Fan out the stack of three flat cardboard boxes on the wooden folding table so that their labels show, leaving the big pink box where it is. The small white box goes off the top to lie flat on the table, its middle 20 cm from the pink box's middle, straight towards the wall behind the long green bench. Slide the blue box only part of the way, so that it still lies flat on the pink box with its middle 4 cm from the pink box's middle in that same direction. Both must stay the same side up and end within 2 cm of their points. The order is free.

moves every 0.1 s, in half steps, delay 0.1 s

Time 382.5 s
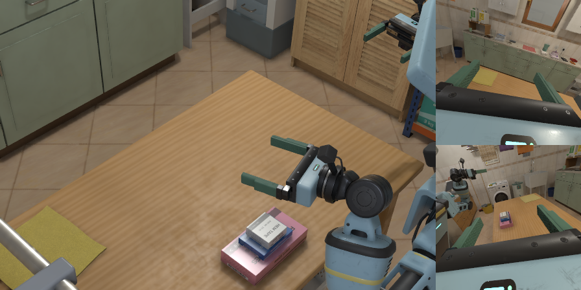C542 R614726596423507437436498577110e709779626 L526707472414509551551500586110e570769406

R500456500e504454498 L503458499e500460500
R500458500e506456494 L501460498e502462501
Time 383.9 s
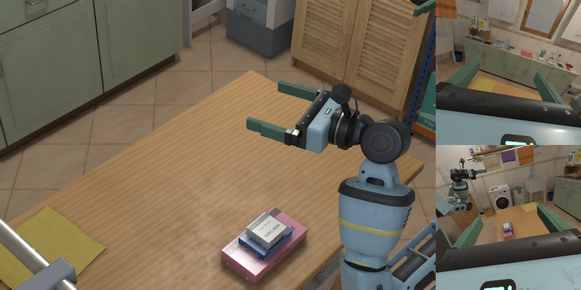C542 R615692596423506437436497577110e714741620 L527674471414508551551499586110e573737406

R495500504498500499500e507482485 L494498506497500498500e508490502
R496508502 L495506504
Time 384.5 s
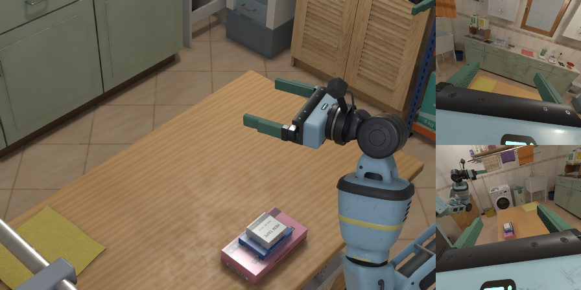C542 R614692597423506436436499577110e715737616 L526674473414510551551500586110e575735407

L501508503498500499500
L500522507498500496500
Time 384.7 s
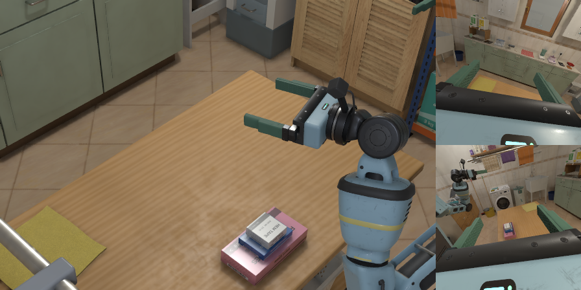C542 R614692597423506436436499577110e715737616 L526674472414510551551500586110e575735407

L499546513497502493500
L498566520495504492500
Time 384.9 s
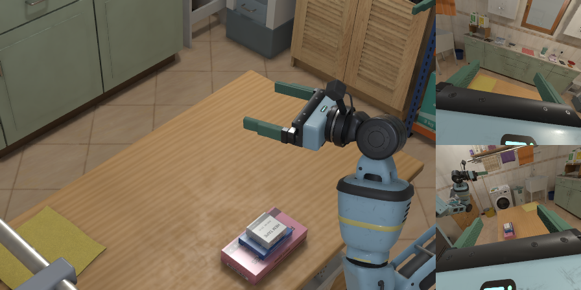C542 R614692597423506436436499577110e715737616 L526676473415511551551500586110e575736407

L499584525493506491500
L504596528492506490500
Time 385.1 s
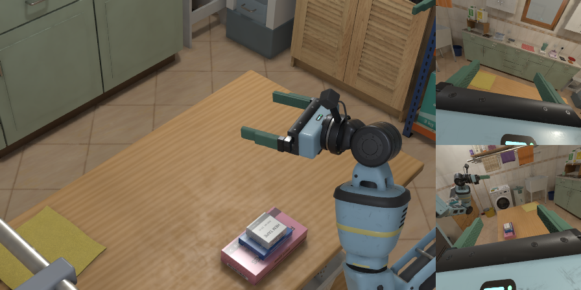C542 R614692597423506436436499577110e715737616 L525685476416516552553500585110e578741408

L507602527492506490500
L510600527490506489500
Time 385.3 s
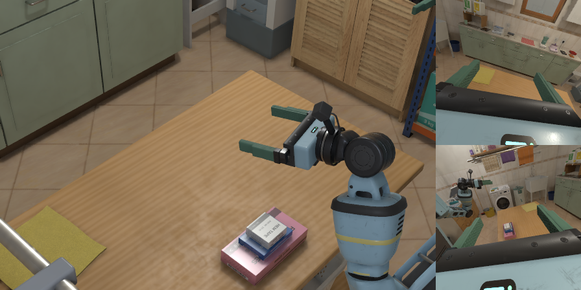C542 R614692597423506436436499577110e715737616 L526697479418520553555501584110e582748409

L511600525491506488500
L513600524491506488500
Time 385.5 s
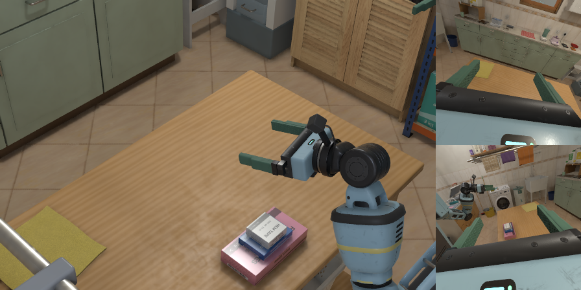C542 R614692597423506436436499577110e715737616 L527708482420526554557502582110e587754410

L517600522493506489500
L522600522493506489500
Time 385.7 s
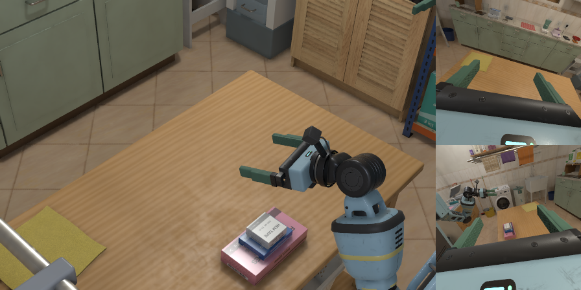C542 R614692597423506436436499577110e715737616 L529719485423531555559502581110e592759410

L524600522490506489500
L525600520490506489500e553526490
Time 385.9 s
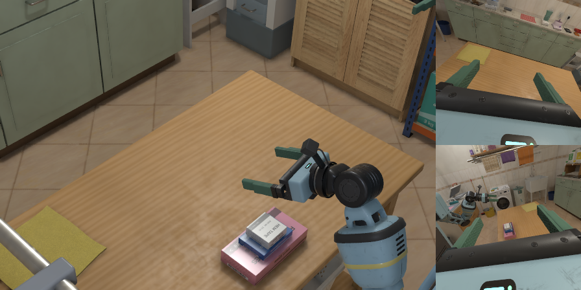C542 R614692597423506436436499577110e715737616 L531730487425536556560501580110e599764410

L526600518491506488500e555522491
L529600517491506488500e555522493
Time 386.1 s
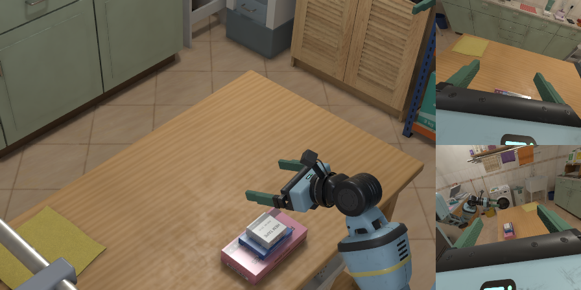C542 R614692597423506436436499577110e715737617 L534741489428541556562502578110e605767409

L535596516493506489500e555518493
L537600515493506489500e555516493
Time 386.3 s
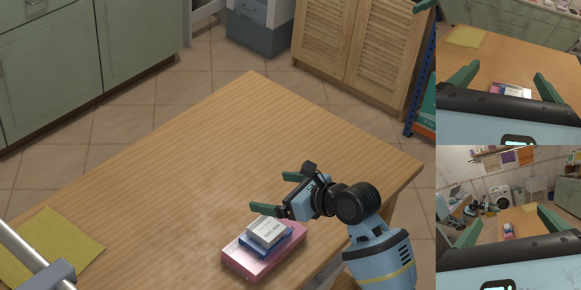C542 R614692597423506436436499577110e715736616 L538752491431546556564501577110e611769409

L538594514492506490500e551512496
L538592514490506489500e549512497
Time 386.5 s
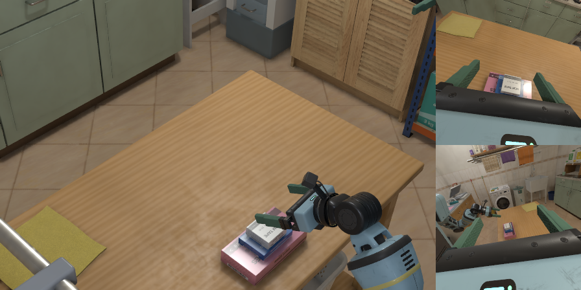C542 R614692597423506436436499577110e715737617 L542762493435550557566501575110e617771408

L537586513493504489500e542508500
L533574511495504490500
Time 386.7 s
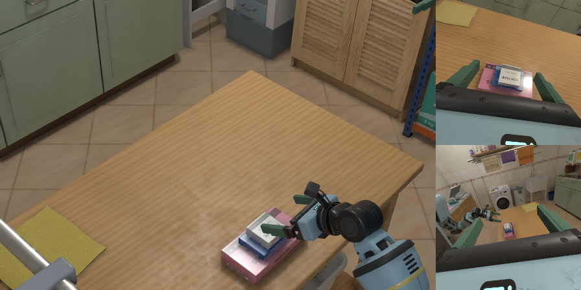C542 R614692597423506436436499577110e715737617 L546772494438555556567501574110e623773408

L524552507495504492500
L514534504
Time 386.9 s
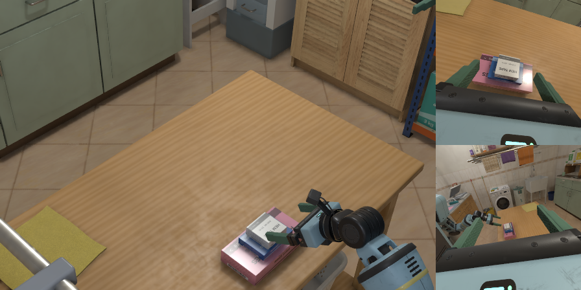C542 R614692597423506436436499577110e715736616 L549780495441558556568500573110e627773408

L506514501
hold
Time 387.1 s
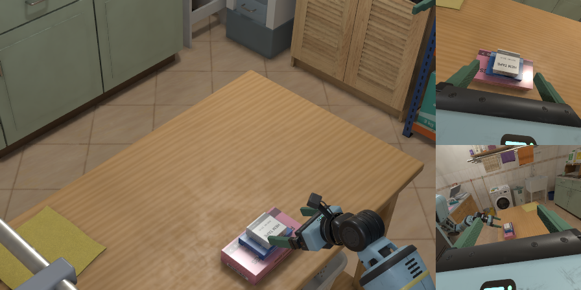C542 R614692597423506436436499577110e715737616 L551783495441559556569500573110e628774408

hold
hold
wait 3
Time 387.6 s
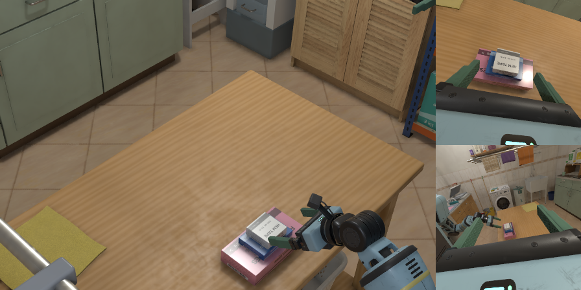C542 R614692597423506436436499577110e715737616 L551783495441559556569500573110e629774408

L491506504
L479514511500500500493
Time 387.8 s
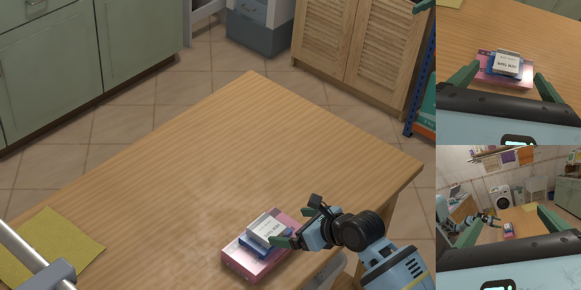C542 R614692597423506436436499577110e715737616 L550783495441559556569500573110e629774408

L466528522
L456540527500500500493
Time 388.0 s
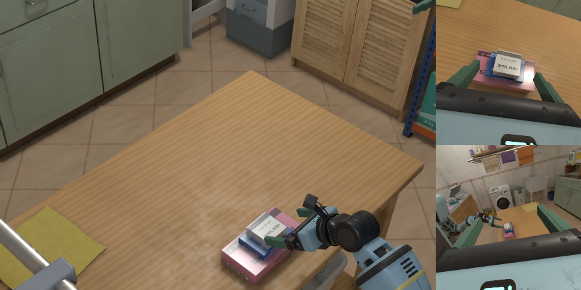C542 R614692597423506436436499577110e715737616 L548785497441559556569500573103e627774409

L456540530500500500493
L465534531
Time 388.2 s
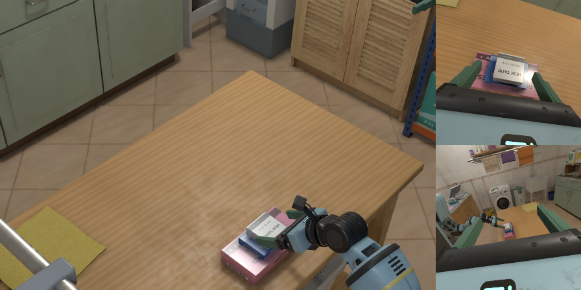C542 R614692597423506436436499577110e715737616 L544789499441559556569500573102e624775412

L476524525500500500493
R500500500 L484516516
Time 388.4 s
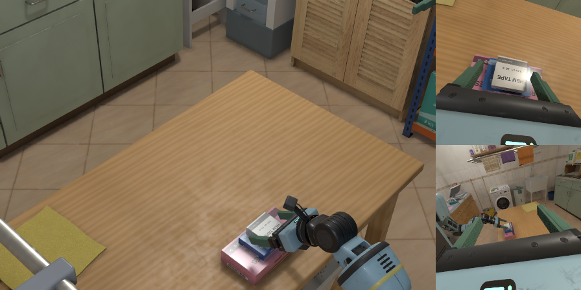C542 R614692597423506436436499577110e715737616 L539793504441559556569500572090e622777416

L493508508500500500493
hold
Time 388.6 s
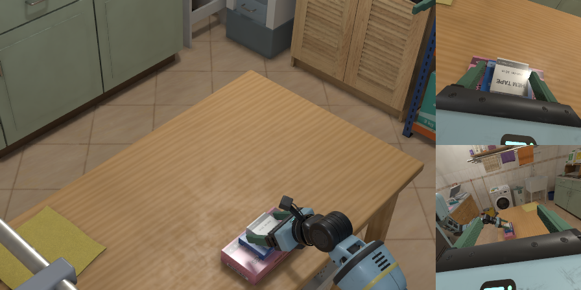C542 R614692597423506436436499577110e715737616 L538794505441559556569500573089e620777418

hold
L498500499500500500493
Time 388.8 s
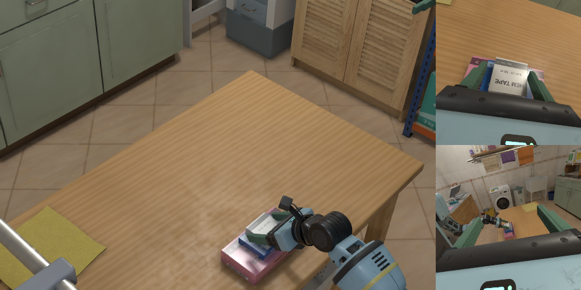C542 R614692597423506436436499577110e715737616 L538795505441559556569500572082e620777419

hold
L500500500500500500493
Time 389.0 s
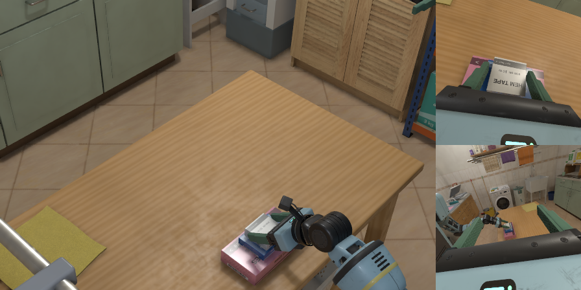C542 R614692597423506436436499577110e715737616 L537795505442559556569500572075e620777419

hold
L500500500500500500493
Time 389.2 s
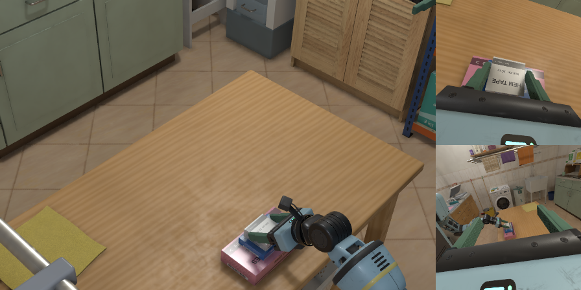C542 R614692597423506436436499577110e715737616 L537795505442559556569500572069e620777419

hold
L500498500
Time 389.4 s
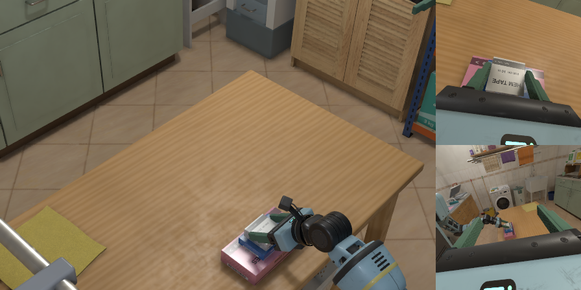C542 R614692597423506436436499577110e715737616 L537795505442559556569500572068e620777419

L500494500
L499488502500500500493
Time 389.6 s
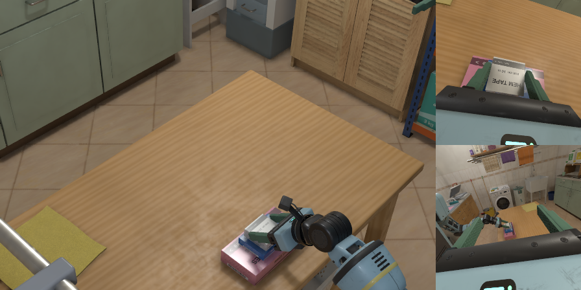C542 R614692597423506436436499577110e715737616 L538795505442559556569500572068e620777419

L496480502500500500504
L494476506
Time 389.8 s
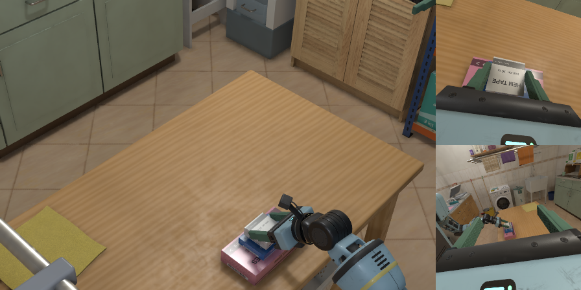C542 R614692597423506436436499577110e715737616 L537793505442559556569500572067e620777419

L494480506
L494488506
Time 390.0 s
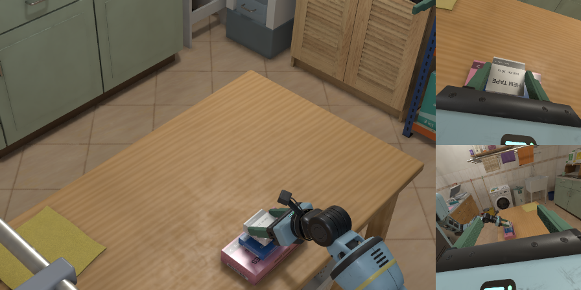C542 R614692597423506436436499577110e715737616 L537790506441559556569500572068e618777419

L496494502
hold
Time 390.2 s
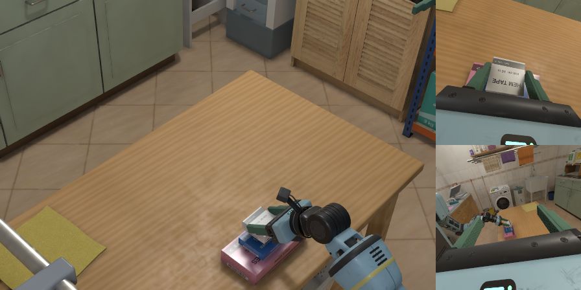C542 R614692597423506436436499577110e715737616 L536789506442559556569500572068e617777420

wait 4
L502502501
hold
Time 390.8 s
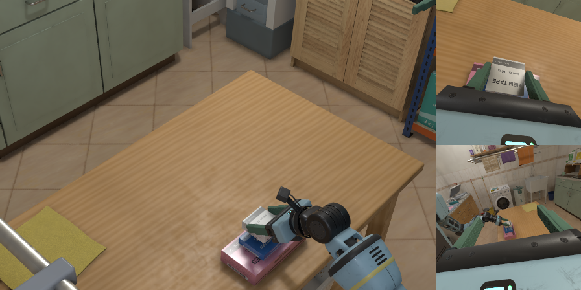C542 R614692597423506436436499577110e715737616 L536789506442559556569500572068e617777420

hold
hold
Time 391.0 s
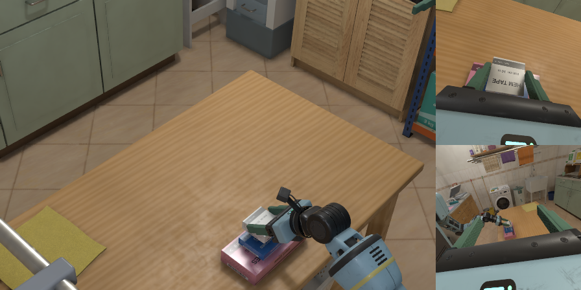C542 R614692597423506436436499577110e715737616 L536789506442559556569500572068e617777420

L493498508
L483498517
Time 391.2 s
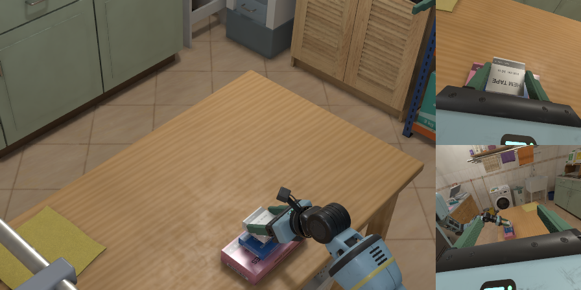C542 R614692597423506436436499577110e715737616 L536790506442559556569500572068e617777420

L465500535
L449500551
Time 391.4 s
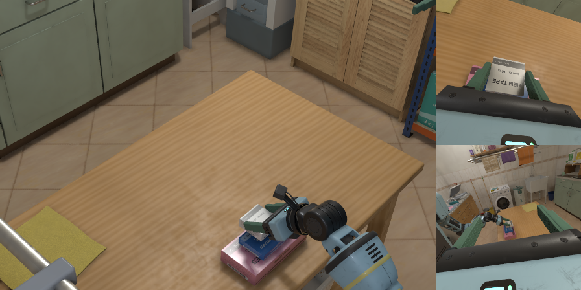C542 R614692597423506436436499577110e715737616 L533789509442559556569500572068e615777422

L438498565
L432498571
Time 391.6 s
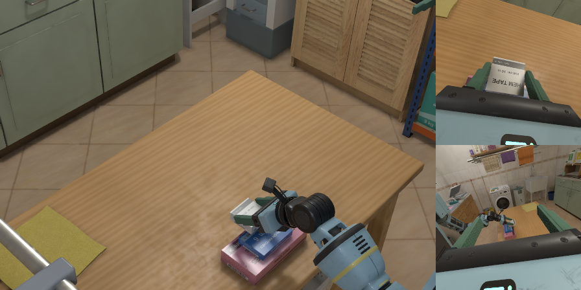C542 R614692597423506436436499577110e715737616 L527790515442559556569500572068e610777428

L429504572
L430512570
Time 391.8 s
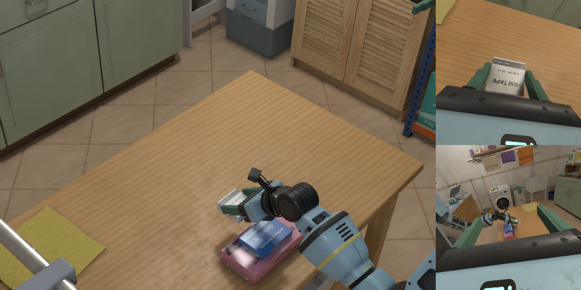C542 R614692597423506436436499577110e715737616 L519790523442559556569500572068e604777436

L439530563
L448550555
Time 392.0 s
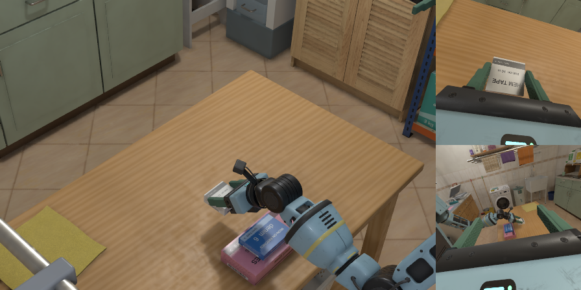C542 R614692597423506436436499577110e715736616 L512792531442559556569500572068e598775444

L458562543
L467562532
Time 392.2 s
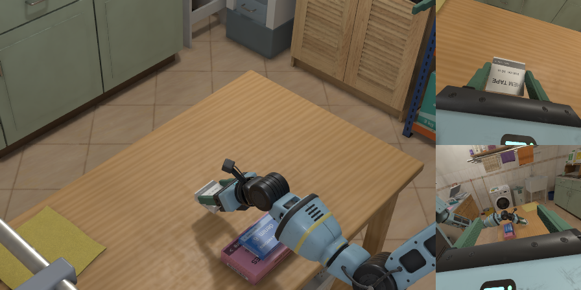C542 R614692597423506436436499577110e715737616 L506798537442559556569500572068e594773451

L480552518
L491540511
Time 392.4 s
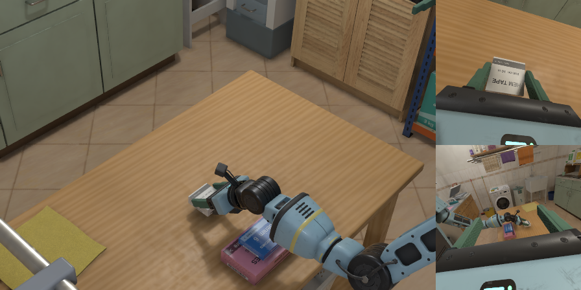C542 R614692597423506436436499577110e715737616 L503804540442559556569500572068e592771456

L497528505
L500522500
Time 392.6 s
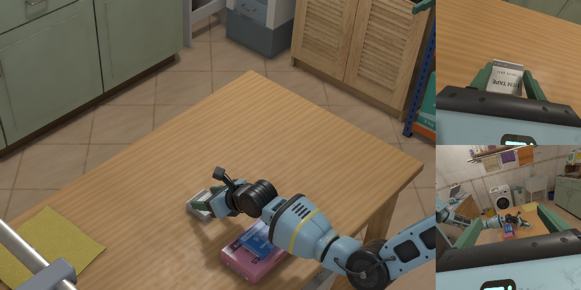C542 R614692597423506436436499577110e715737616 L502808541442559556569500572062e592771459

L502518497
L502518497
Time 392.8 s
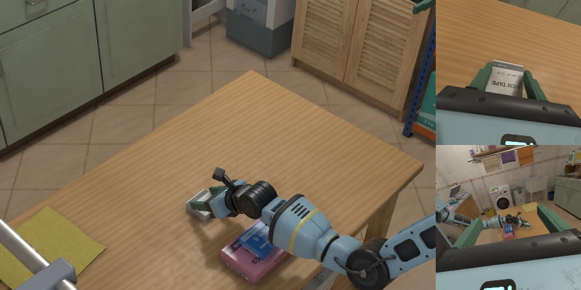C542 R614692597423506436436499577110e715736616 L502808541441558557569500572062e592770459

R497500501 L497502501500500500500
hold
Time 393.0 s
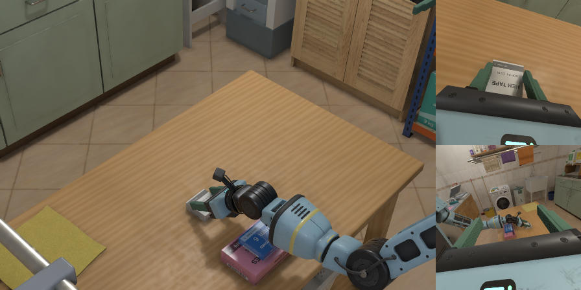C542 R614692597423506436436499577110e715737616 L502808541441557557569500572062e592770459

hold
L501502498
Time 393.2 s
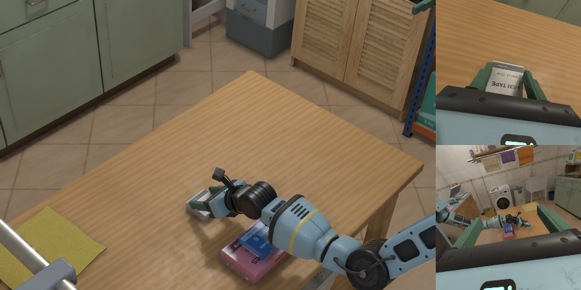C542 R614692597423506436436499577110e715737616 L502808541441557557569500572062e592771459

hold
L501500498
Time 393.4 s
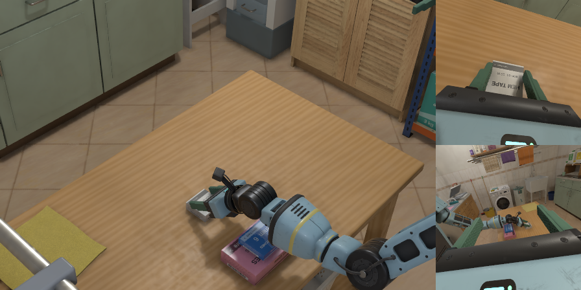C542 R614692597423506436436499577110e715737616 L502808541441557557569500572062e592771459

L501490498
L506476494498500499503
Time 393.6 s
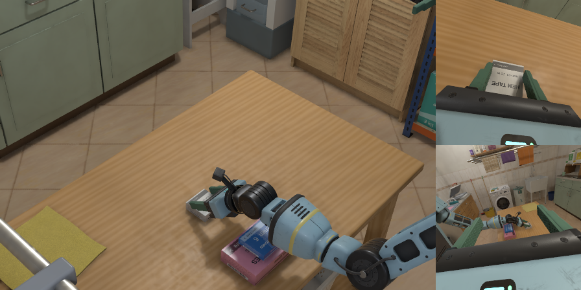C542 R614692597423506436436499577110e715736616 L502808541441558557569500572062e592771459

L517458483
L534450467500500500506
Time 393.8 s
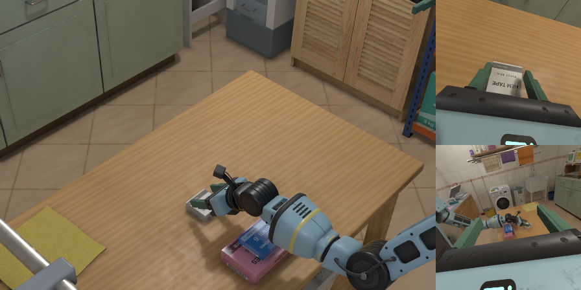C542 R614692597423506436436499577110e715736616 L502805541441558556569500572064e592771458

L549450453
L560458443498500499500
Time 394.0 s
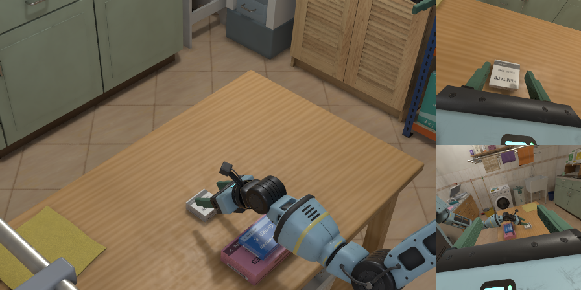C542 R614692597423506436436499577110e715736616 L507798536441558556569500572070e594773453

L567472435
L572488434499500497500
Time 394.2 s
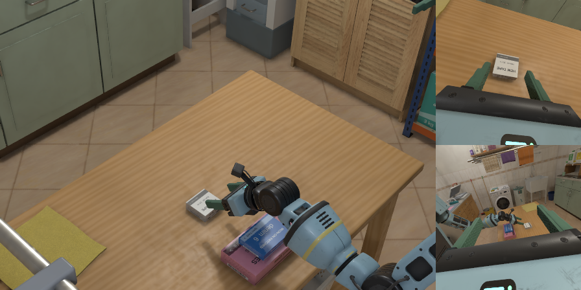C542 R614692597423506436436499577110e715736616 L514794529441558556569500572070e598775446

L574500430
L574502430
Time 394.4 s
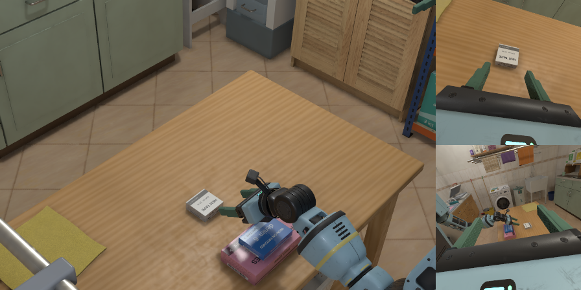C542 R614692597423506436436499577110e715736616 L520793524441559555569500573070e603777438

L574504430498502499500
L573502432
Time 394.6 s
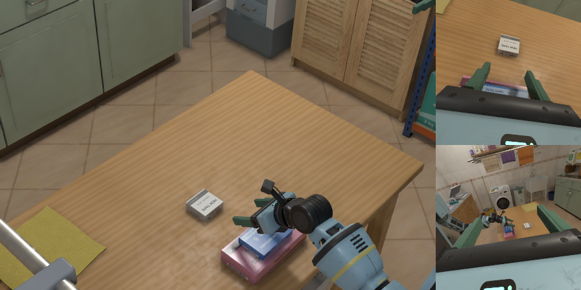C542 R614692597423506436436499577110e715737616 L529793516442559555569500573070e610778429

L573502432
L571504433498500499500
